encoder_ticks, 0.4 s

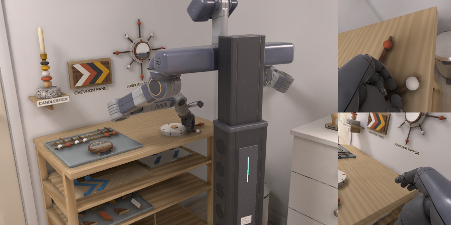R joints 58 77 -64 37 129 -96 -60, 545 -375 183, -7 59 -80, 64 64 42, 96, tips 15 -12 123, 21 106 124, 4 106 125, -13 107 122, -28 104 102. L joints 26 62 -98 105 38 -60 50, 409 -56 4, -7 -7 -100, -77 64 0, 3, tips 18 -33 106, 18 -58 108, 7 -45 64, -10 -43 57, -22 -42 51. Torso joints 540. Base. Camera -1068 642 580, 90 -35 -27, -37 -93 -3
2710,2922,1322,2473,3512,961,1364,96,15,-12,123,21,106,124,4,106,125,-13,107,122,-28,104,102,2341,2753,930,3237,2479,1371,2612,3,18,-33,106,18,-58,108,7,-45,64,-10,-43,57,-22,-42,51,540,0,0,2048

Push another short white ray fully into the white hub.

2710,2922,1322,2473,3512,961,1363,96,15,-12,123,21,106,124,4,106,125,-13,107,122,-28,104,102,2341,2755,932,3238,2481,1369,2611,2,18,-35,106,18,-60,108,7,-43,71,-10,-39,64,-21,-39,58,540,0,0,2048
